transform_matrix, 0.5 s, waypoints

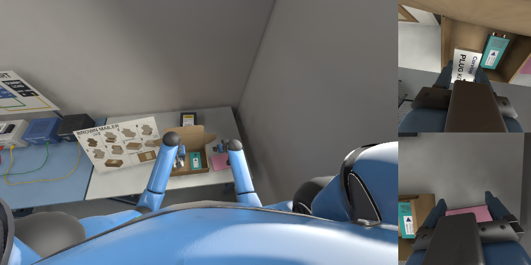R 483 -202 66, 43 6 -90, 13 -99 0, 94. L 411 75 132, 0 0 -100, 0 -100 0, 53. Base. Camera 99 -8 901, 52 -6 -85, -12 -99 0
right matrix: 0.891 0.130 0.435 0.483 0.116 -0.992 0.059 -0.202 0.438 -0.002 -0.899 0.066; gripper: 0.094
left matrix: 1.000 0.005 0.000 0.411 0.005 -1.000 -0.001 0.075 0.000 0.001 -1.000 0.132; gripper: 0.053
base: 0.000 0.000 0.000

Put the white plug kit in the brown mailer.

right matrix: 0.891 0.129 0.434 0.482 0.115 -0.992 0.059 -0.202 0.438 -0.002 -0.899 0.066
left matrix: 1.000 -0.004 0.001 0.431 -0.004 -1.000 0.000 0.072 0.001 0.000 -1.000 0.061; gripper: 0.043
